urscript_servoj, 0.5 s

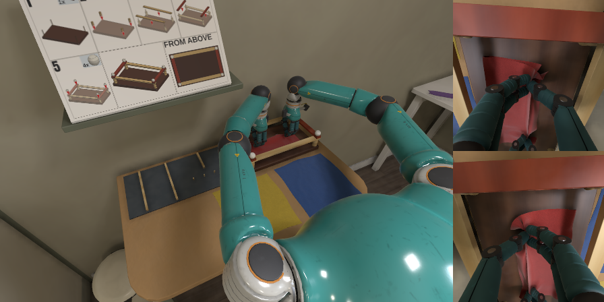R joints 107 54 -71 69 -90 91 35, 632 -215 50, 0 -1 -100, -100 -6 0, 0, tips 0 -8 146, 12 4 148, -12 4 148. L joints 119 15 -76 37 -89 89 50, 625 -54 50, 0 -1 -100, 100 5 0, 0, tips 0 5 147, 12 -5 148, -12 -6 147. Torso joints 378. Base. Camera -29 322 719, 68 -24 -69, -36 -93 -3
servoj([1.8666, 0.9479, -1.2367, 1.2015, -1.5703, 1.5903, 0.6128]) # right
rq_move(255) # right
set_thumb([0.000, -0.008, 0.146]) # right
set_index([0.012, 0.004, 0.148]) # right
set_middle([-0.012, 0.004, 0.148]) # right
servoj([2.0835, 0.2589, -1.3233, 0.6379, -1.5457, 1.5600, 0.8750]) # left
rq_move(255) # left
set_thumb([0.000, 0.005, 0.147]) # left
set_index([0.012, -0.005, 0.148]) # left
set_middle([-0.012, -0.006, 0.147]) # left
set_torso([0.378])
set_base([0.000, 0.000, 0.0000])

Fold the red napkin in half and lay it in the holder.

servoj([1.8791, 1.0197, -1.2326, 1.3392, -1.5863, 1.5642, 0.6846]) # right
set_thumb([0.000, 0.008, 0.139]) # right
set_index([0.012, -0.009, 0.141]) # right
set_middle([-0.012, -0.009, 0.141]) # right
servoj([2.0970, 0.3485, -1.3294, 0.8491, -1.5710, 1.5457, 1.0024]) # left
set_thumb([0.000, -0.011, 0.139]) # left
set_index([0.012, 0.008, 0.142]) # left
set_middle([-0.012, 0.005, 0.142]) # left
set_base([0.000, 0.000, 0.0004])
